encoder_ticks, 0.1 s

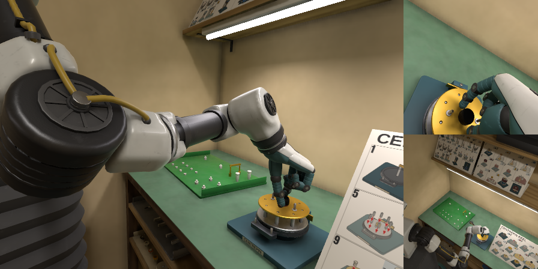R joints -6 44 101 19 -63 43, 425 -490 97, 0 0 -100, 86 -50 0, 7, tips 0 31 125, 30 61 125, 7 45 70, -10 42 62, -21 41 55. Torso joints 426. Base. Camera -58 -657 323, 74 64 -19, 66 -75 4
1984,2547,3197,2265,1326,2539,7,0,31,125,30,61,125,7,45,70,-10,42,62,-21,41,55,426,0,0,2048

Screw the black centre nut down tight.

1985,2546,3197,2264,1327,2539,0,6,40,124,26,52,123,7,45,69,-10,42,62,-21,41,55,426,0,0,2048
